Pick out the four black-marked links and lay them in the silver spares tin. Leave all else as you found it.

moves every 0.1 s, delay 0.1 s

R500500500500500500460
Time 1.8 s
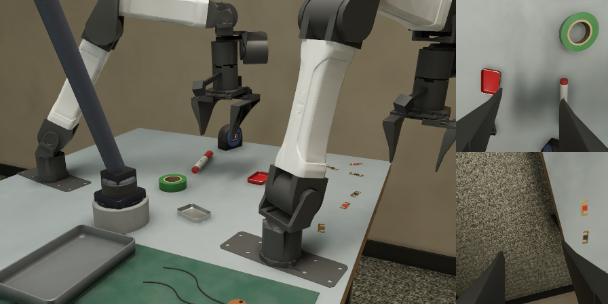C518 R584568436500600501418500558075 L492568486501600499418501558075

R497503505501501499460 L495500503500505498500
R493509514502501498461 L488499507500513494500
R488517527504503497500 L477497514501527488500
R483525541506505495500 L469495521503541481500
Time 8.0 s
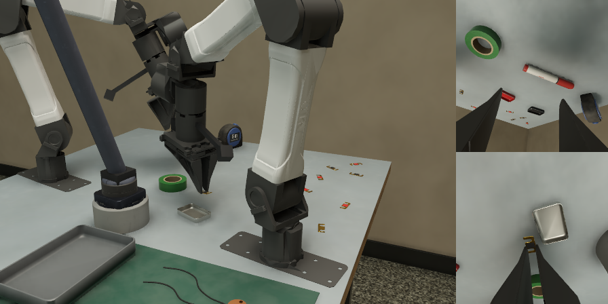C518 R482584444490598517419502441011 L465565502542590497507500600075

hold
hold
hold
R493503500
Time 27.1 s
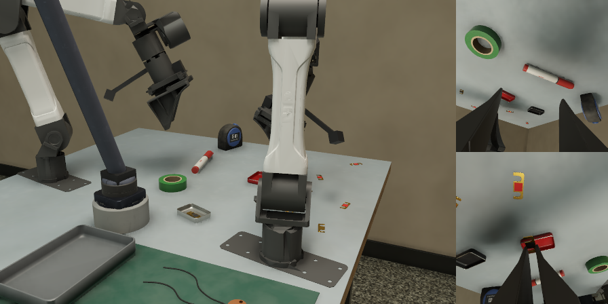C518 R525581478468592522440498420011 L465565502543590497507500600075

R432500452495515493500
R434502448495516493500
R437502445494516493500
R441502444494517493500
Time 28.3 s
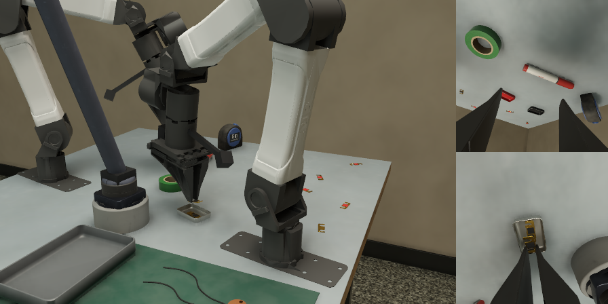C518 R478585438485598513427498432011 L465565502543590497507500600075

hold
R499501502
R498501502
R497506504
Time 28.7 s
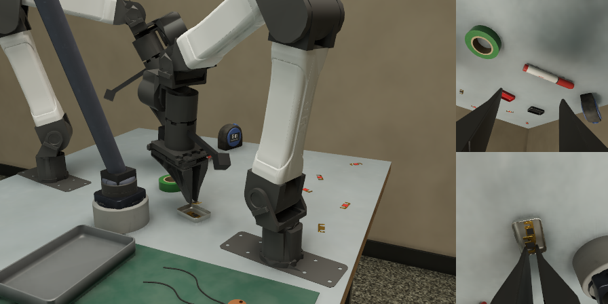C518 R478585438486598514425498434011 L465565502543590497507500600075

R496513506502502500500
R496517506
R496517507503502501500
R495514507
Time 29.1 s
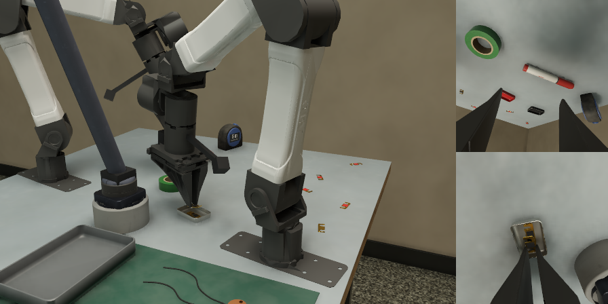C518 R478588438487598513425499434011 L465565502543590497507500600075

R495510506503501502507
R495506505
hold
hold
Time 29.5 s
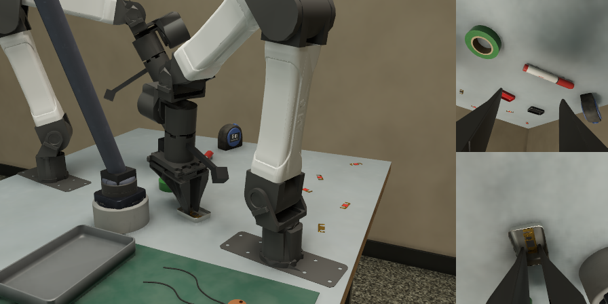C518 R477592439486598515424499434018 L465565502543590497507500600075

hold
hold
hold
R500491501
R502481501
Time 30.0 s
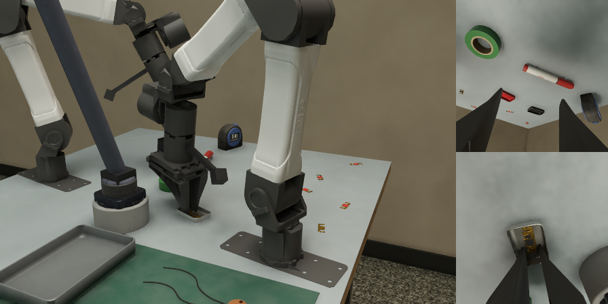C518 R477592440485598515425499434018 L465565502543590497507500600075

R505472505500500500500
R514471508500497498500
R534477515498490496500
R554485520498483494511
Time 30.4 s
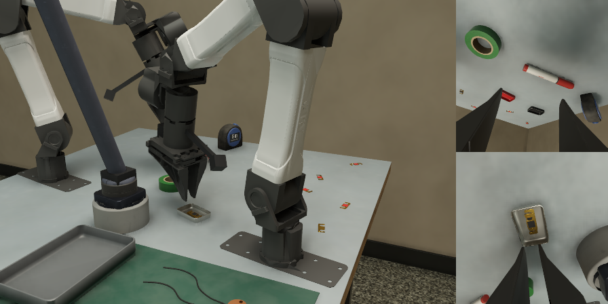C518 R477584443483597518424499435018 L465565502543590497507500600075

R571492521497476494500
R580496517497471495500
R583499507497468496500
R581501496497466496500
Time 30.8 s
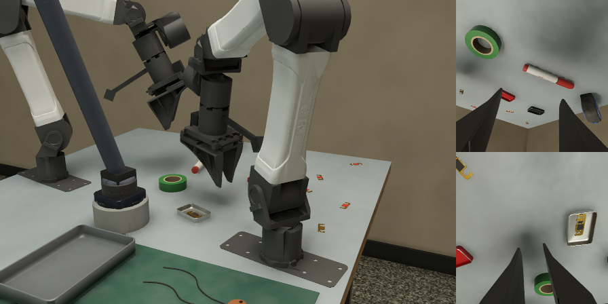C518 R497581451486598516431502428029 L465565502543590497507500600075

R571506486498467497500
R559511480498469498500
R543515481498473499500
R528515486498478500500
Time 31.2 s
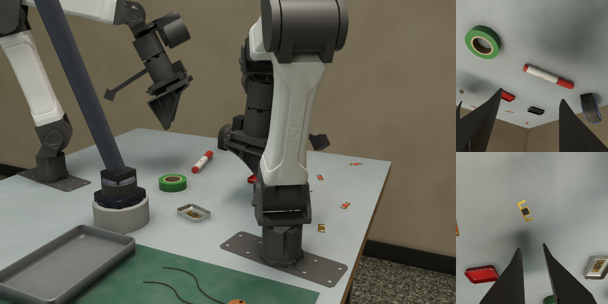C518 R519583448487598512448503415029 L465565502543590497507500600075

R514511492
hold
R501503500
hold
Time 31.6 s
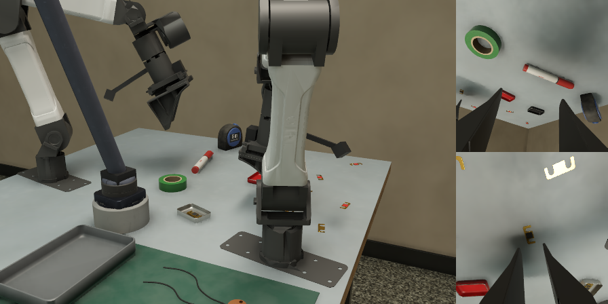C518 R525586445486599508460502408029 L465565502543590497507500600075

R499502502
R497506503502498501500
R496511505502498502500
R496515506
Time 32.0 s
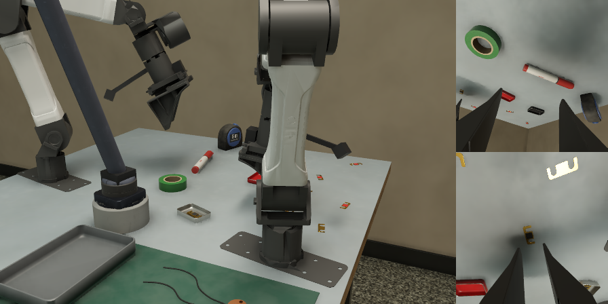C518 R525588445486599507462501407029 L465565502543590497507500600075

R496516508
R497515508
R498513507
R498509504502499501500
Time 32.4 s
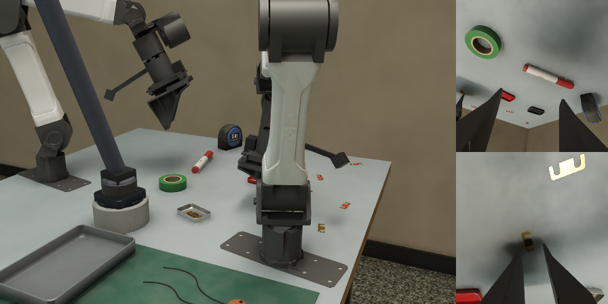C518 R524592445485599507463501407029 L465565502543590497507500600075

R497506501500499502500
R497504499
R497503499499499502480
hold
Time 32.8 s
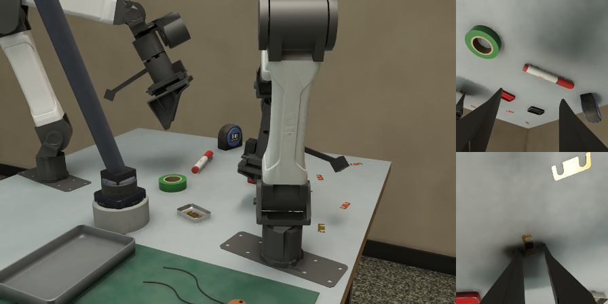C518 R524593445485599507463501407029 L465565502543590497507500600075

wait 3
R497503497499499502497
hold
hold
R497503496501499508500
R498503496503499513500
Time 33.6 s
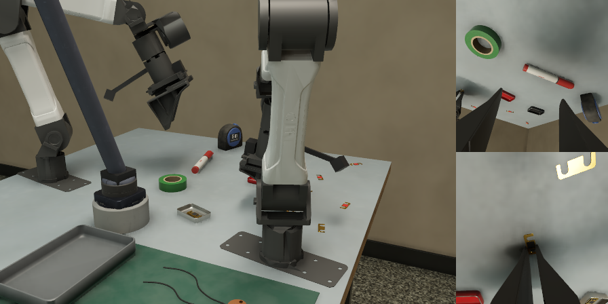C518 R524593446485599508463502407011 L465565502543590497507500600075

R498503496505499519500
R495503497506497522500
R493503498507496523500
R492502499508494522500
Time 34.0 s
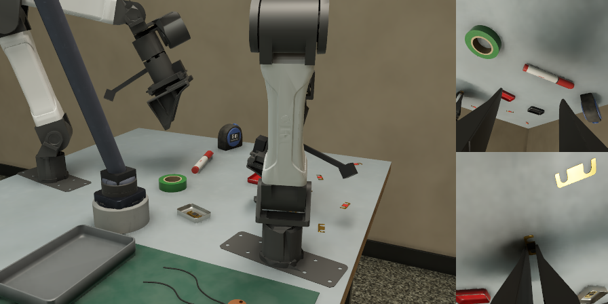C518 R526593445472595513459501409011 L465565502543590497507500600075

R490499503509494518500
R488494506509494514500
R487485506
R486476505
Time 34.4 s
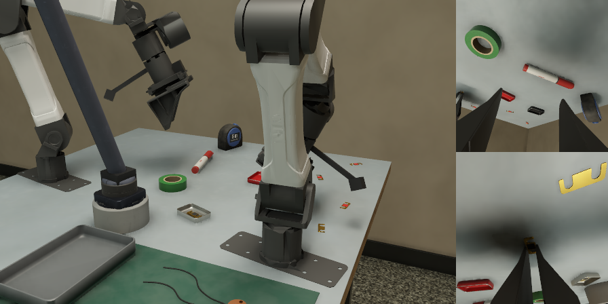C518 R527593445461590519460501408011 L465565502543590497507500600075

R486470507502499504500
R481471509498502502500
R463477513492508499500
R446484517488516496500
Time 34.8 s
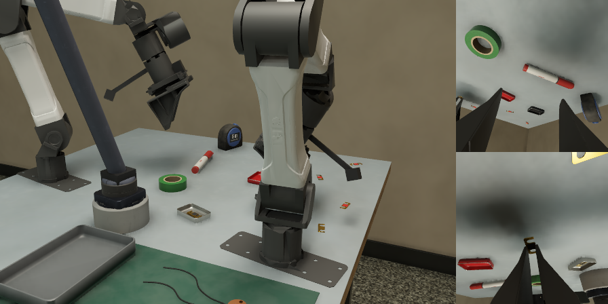C518 R522584450456587522465506407011 L465565502543590497507500600075

R433491513486523492500
R427495508487530489500
R427498496489535487500
R430499484491538486500
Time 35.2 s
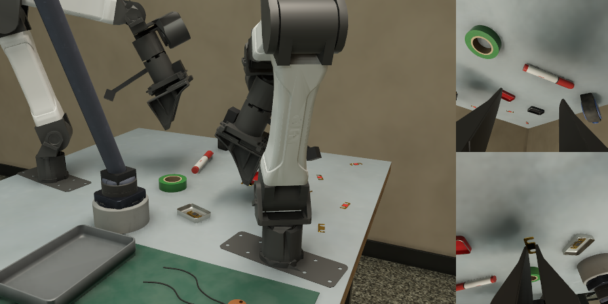C518 R503581452461591513462497407011 L465565502543590497507500600075

R440503473493538487500
R453507468495536488500
R469511471497532490500
R480512478498526492500
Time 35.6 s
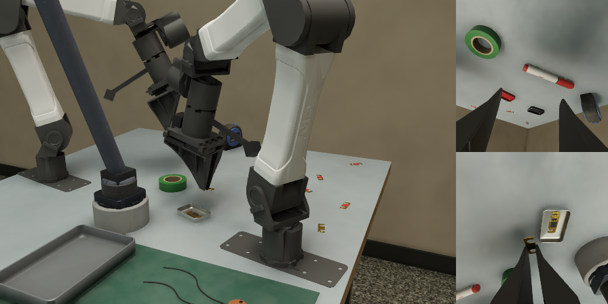C518 R482582445476596512442495419011 L465565502543590497507500600075

R490509489
R495506496
hold
hold
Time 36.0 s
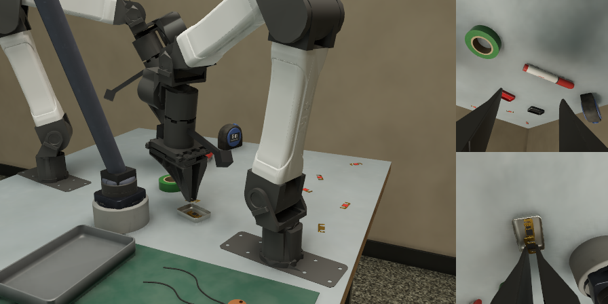C518 R477585438485598513428498431011 L465565502543590497507500600075

R498507503501504500500
R498513504502503500500
R497517505
R497517506
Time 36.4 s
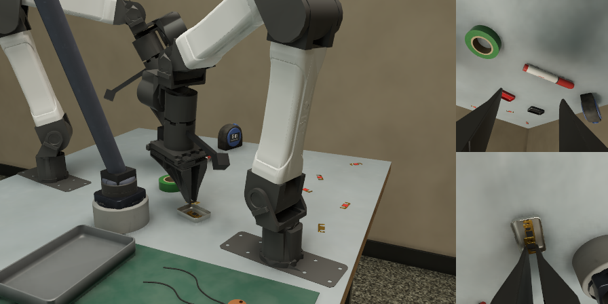C518 R477586438486598513425498434011 L465565502543590497507500600075

R496514506
R496510506503502502507
R496506505
hold
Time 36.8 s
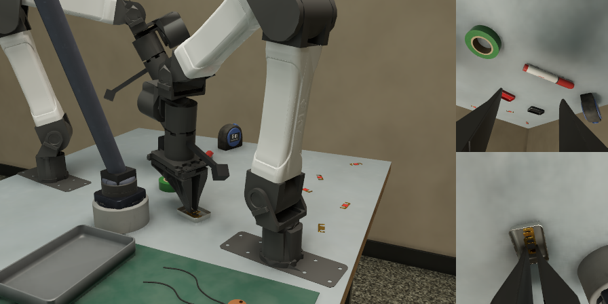C518 R477591439486598514425499434011 L465565502543590497507500600075

hold
hold
hold
hold
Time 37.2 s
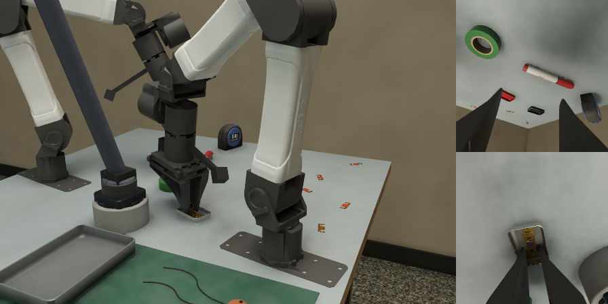C518 R477591439486598515424499435018 L465565502543590497507500600075

hold
hold
R501491500
R502480500
R504470501500501500500
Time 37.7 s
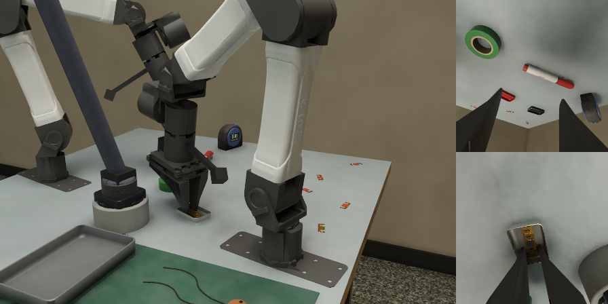C518 R476590440484597516424499435018 L465565502543590497507500600075

R509463502499502498500
R524455504496504496500
R540448506494505494540
R554458509492507492540
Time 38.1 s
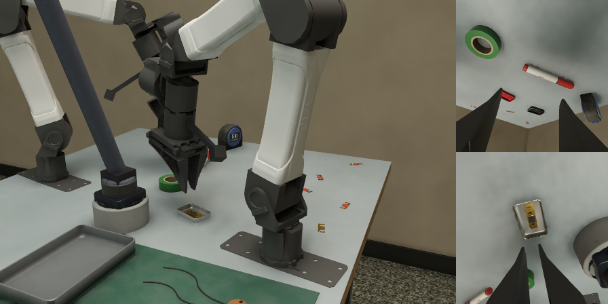C518 R478577444483597519421498439029 L465565502543590497507500600075

R562475506490506491531
R558491502489504491500
R546498500491501493500
R528499499493499496500
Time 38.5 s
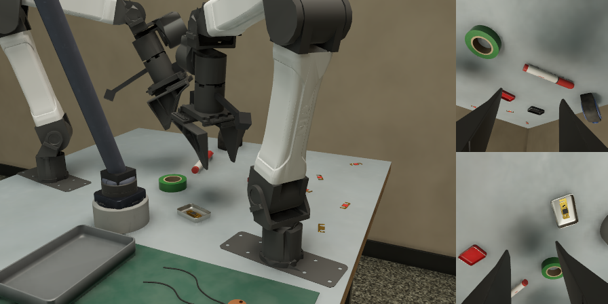C518 R493571448491598515415500447060 L465565502543590497507500600075

hold
hold
hold
hold
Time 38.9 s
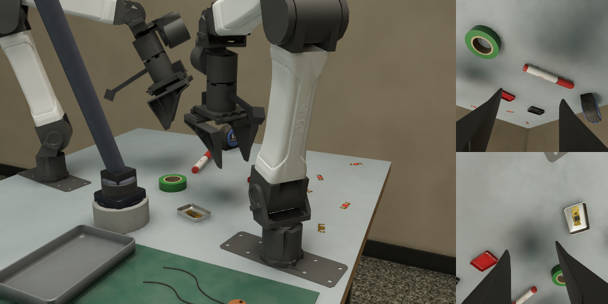C518 R499571448494599511416501446060 L465565502543590497507500600075

hold
hold
hold
hold
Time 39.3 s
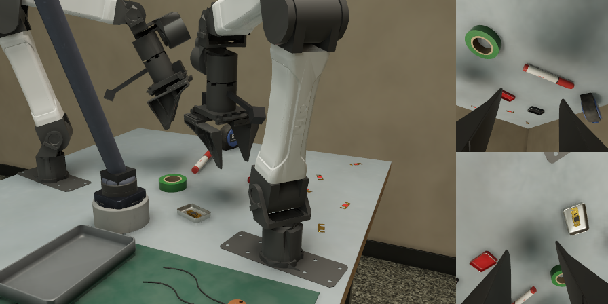C518 R499571448494599511416500446060 L465565502543590497507500600075

hold
hold
hold
hold
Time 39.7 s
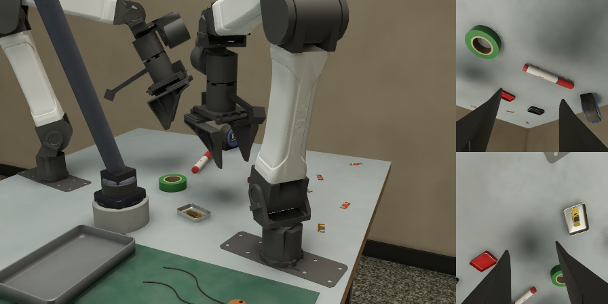C518 R499571448494599511416500446060 L465565502543590497507500600075

done
